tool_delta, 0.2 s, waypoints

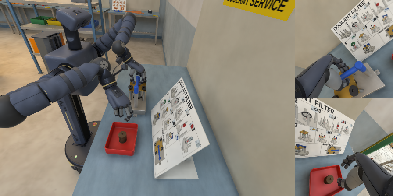R -78 454 448, 0 100 0, 73 0 -69, 38, tips 15 20 124, 24 73 126, 6 73 125, -10 40 66, -21 39 59. L -29 458 727, 0 100 0, -100 0 3, 23, tips 15 -26 124, 24 -63 125, 7 -63 125, -10 -43 56, -22 -41 51. Base. Camera 1497, 4 62 78, 100 -6 0

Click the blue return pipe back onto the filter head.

R500500500500500501501t500500500i501500500m500500500r500501499l500500500 L500500498499499499518t500507500i500488501m500489500r500502506l500501504 B500500500
